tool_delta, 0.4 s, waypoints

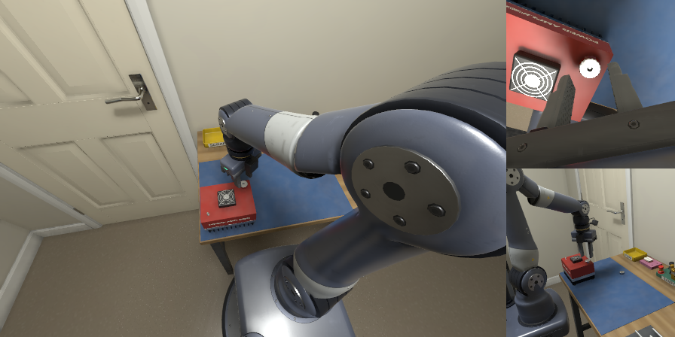R -29 489 334, 1 100 1, 65 -1 76, 39. Base. Camera 624, 0 80 60, 100 0 0

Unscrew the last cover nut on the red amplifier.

R499497507501501509500
